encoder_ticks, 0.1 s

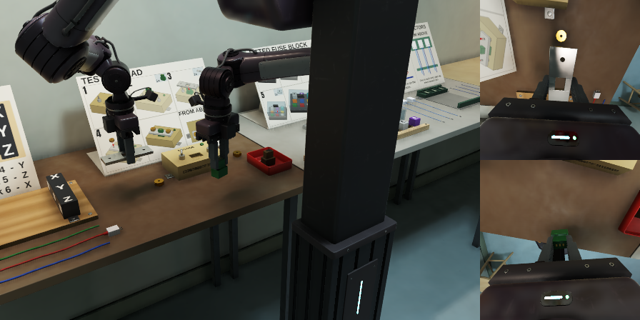R joints 9 6 -49 85 -69 -78 100, 293 31 108, 0 1 -100, 28 -96 -1, 25. L joints 31 36 -50 77 -74 -42 18, 445 219 117, 0 0 -100, -100 0 0, 41. Torso joints 944. Base. Camera -576 530 602, 75 -49 -44, -55 -84 -1
2149,2119,1494,3014,1266,1158,3187,25,2396,2454,1484,2929,1207,1567,2253,41,944,0,0,2048

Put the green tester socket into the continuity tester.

2190,2083,1571,2944,1254,1154,3168,15,2397,2452,1484,2927,1206,1567,2253,31,944,0,0,2048
